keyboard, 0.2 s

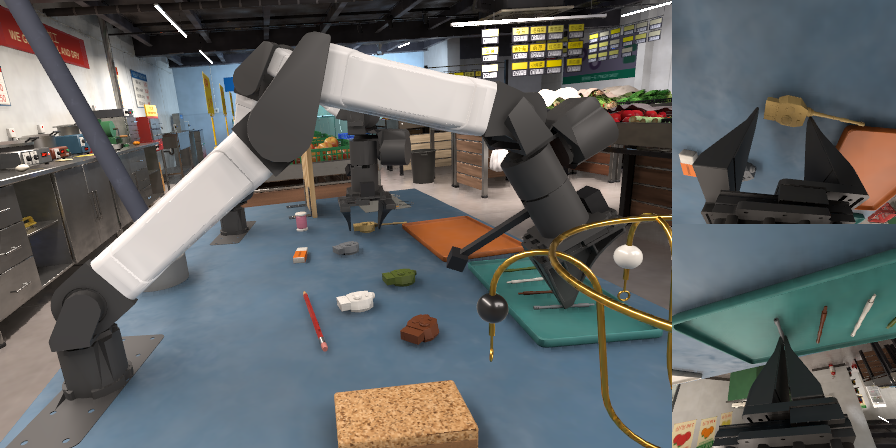R 271 256 495, 50 87 -1, 4 -1 100, 3. L 43 256 924, -3 100 2, 100 3 5, 63. Camera 274, -2 26 97, 100 8 0

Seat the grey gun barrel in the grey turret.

R> r12 w1 x3 L> r10 j1
